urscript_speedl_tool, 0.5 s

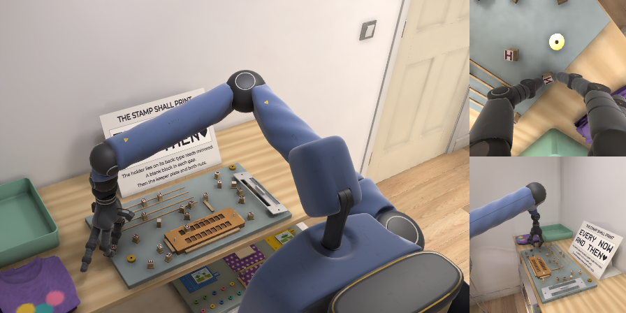R -308 1259 1209, 1 100 0, -34 0 -94, 73, tips 0 -20 176, 15 25 178, -15 126 155. Base. Camera 1310, 4 60 80, 100 -6 0

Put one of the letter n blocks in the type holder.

speedl(in_tool([0.000, 0.000, 0.000, 0.00, 0.00, 0.00]), a=5)
rq_move(148)
set_thumb([0.000, 0.010, 0.000])
set_index([0.000, -0.025, 0.000])
set_middle([0.000, 0.000, 0.000])
set_base([0.000, 0.000, 0.000])
